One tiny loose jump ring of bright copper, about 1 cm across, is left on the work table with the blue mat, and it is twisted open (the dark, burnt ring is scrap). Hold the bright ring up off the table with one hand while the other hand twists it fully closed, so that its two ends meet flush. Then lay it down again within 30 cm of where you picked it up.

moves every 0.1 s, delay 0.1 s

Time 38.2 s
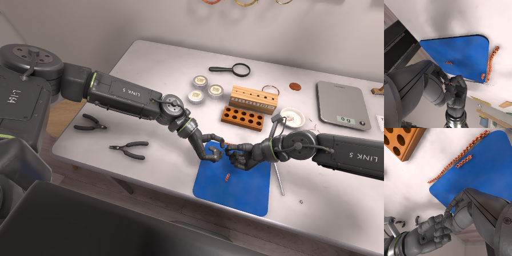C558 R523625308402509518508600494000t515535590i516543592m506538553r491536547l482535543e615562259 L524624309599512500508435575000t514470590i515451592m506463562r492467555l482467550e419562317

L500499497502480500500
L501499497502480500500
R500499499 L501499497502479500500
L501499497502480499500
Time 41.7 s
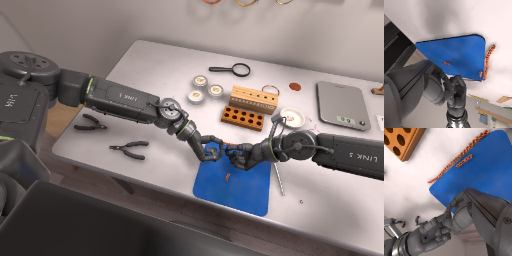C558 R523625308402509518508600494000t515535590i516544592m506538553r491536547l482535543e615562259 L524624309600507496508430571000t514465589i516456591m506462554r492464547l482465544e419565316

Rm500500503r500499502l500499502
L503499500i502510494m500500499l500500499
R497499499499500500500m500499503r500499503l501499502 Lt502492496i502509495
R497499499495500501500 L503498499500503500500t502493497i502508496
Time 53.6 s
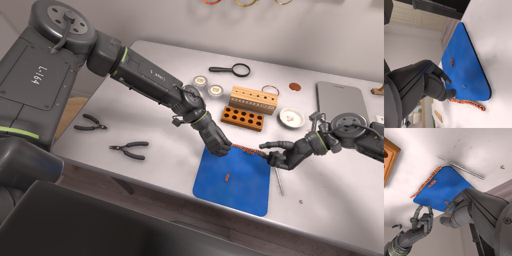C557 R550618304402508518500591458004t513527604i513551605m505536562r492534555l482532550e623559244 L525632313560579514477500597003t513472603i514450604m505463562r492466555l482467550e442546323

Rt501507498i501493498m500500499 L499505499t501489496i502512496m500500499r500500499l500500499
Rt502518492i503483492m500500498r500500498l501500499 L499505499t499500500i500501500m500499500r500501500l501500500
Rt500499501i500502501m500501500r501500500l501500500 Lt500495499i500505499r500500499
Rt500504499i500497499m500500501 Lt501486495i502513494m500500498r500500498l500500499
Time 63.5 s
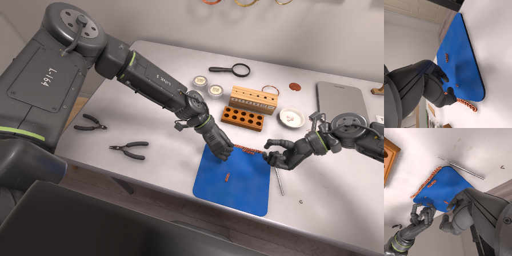C557 R550618304402508518500591458002t515527589i516547590m505537562r492534555l482533550e623559244 L527637315554582521468497595003t514474590i516452590m505463562r492466555l482467549e446547323

Rt501507498i501496498m500500499r500500499l500500499 L501502499t500499501i499495502m500500501r500500501l500500501
Rt500500501i500502501m500501500r500500501l500501500 L500502499
Rt500500501 L499503499t500500501
Rt499498502m500500501r500500501l500500501
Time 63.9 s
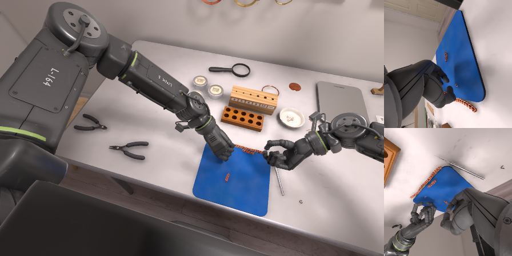C557 R550618304402508518500591458000t515530589i516547591m505537561r492533555l482533550e623559244 L528638315553582522467496594004t515473590i515449592m505463562r492466556l482467550e447547323

L499501500
hold
L500500499
hold
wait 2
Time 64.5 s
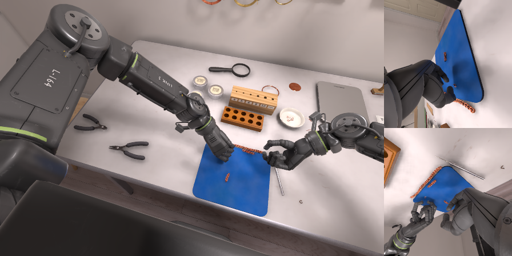C557 R550618304402508518500591458002t514528591i515550592m505537562r492533556l482533550e623559244 L528638315553582522467496594005t514473591i515448592m505463562r492466556l482467550e447548323

L499502500
L499505501
L499506501
L499506501
L499504500
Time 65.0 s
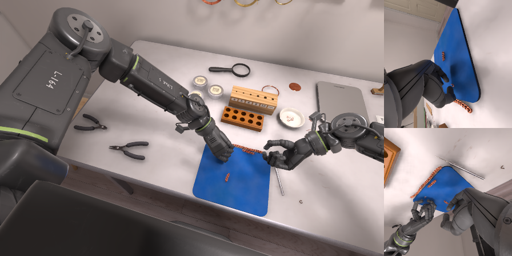C557 R550618304402508518500591458002t514528591i515550592m505537562r492533556l482533550e623559244 L528640315553582522466496594005t514473591i515448592m505463562r492466556l482467550e447550323

L499503499
hold
hold
hold
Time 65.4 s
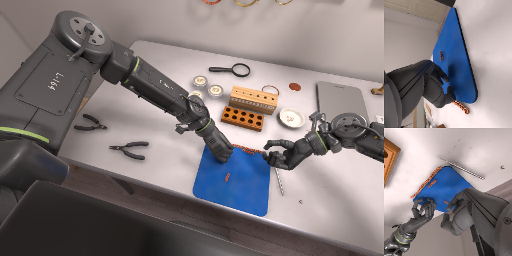C557 R550618304402508518500591458002t514528591i515550592m505537562r492533556l482533550e623559244 L527641315553582522467496594005t514473591i515448592m505463562r492466556l482467550e447550323

L499500499
L499501499t500497500i500503500
Lt500494500i501505500
hold
Li501505500
Lt500497500i500505500
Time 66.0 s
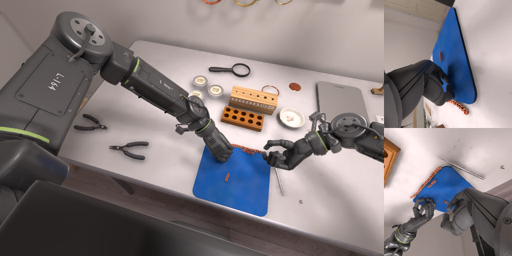C557 R550618304402508518500591458002t514528591i515550592m505537562r492533556l482533550e623559244 L527642315553582522467496594000t515468591i516453592m505463562r492466556l482467550e447551323

Lt500497500i500505500
Lt500496500
Lt500500499i500502499
Lt501498498i501503498m500500498r500500498l501500498
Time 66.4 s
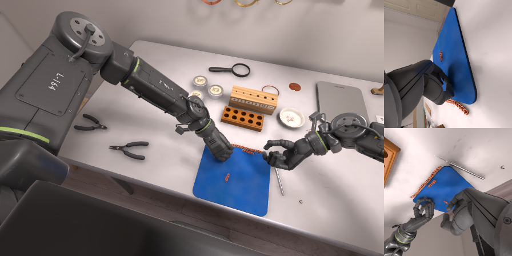C557 R550618304402508518500591458002t514528591i515550592m505537562r492533556l482533550e623559244 L527641315553582522467496594000t514466591i516456592m505463562r492466556l482467550e447551323

L500500500m500500497
Lt501497498i501503498r500500497
Lt500497499m500500497l500500498
Lr500500498
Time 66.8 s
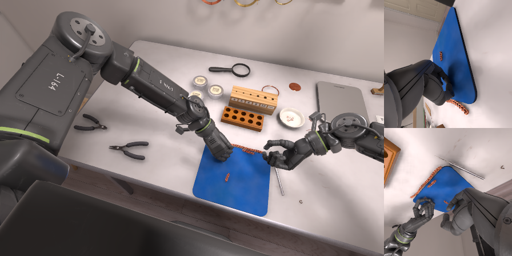C557 R550618304402508518500591458002t514528591i515550592m505537562r492533556l482533550e622559244 L528641315553582522467496594000t515466590i516457592m505463559r492466553l482467548e447551323

L499498499
L499496499
L499492500
L499490500r500499499l500499499
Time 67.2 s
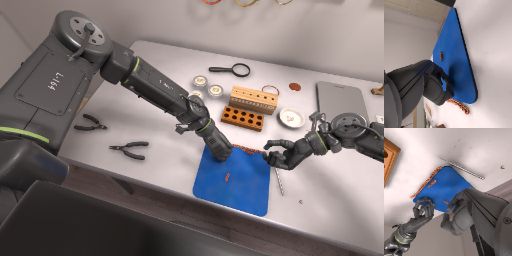C557 R550618304402508518500591458002t514528591i515550592m505537562r492533556l482533550e622559244 L527640315553582522466496594000t515466591i516457592m505463558r492466552l482467547e447550323

L499487499
L499487499m500500499
L500490499
hold
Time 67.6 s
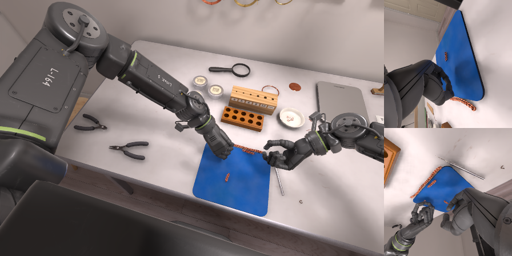C557 R550618304402508518500591458002t514528591i515550592m505537562r492533556l482533550e623559244 L527636315553582522466496594000t514466591i516457592m505463557r492465551l482466546e446546323

hold
hold
R501499500502497500500 L498496497505505497500
R502499502505495500500 L496493495510511494500
R502499503507493500500 L495490494514514491500
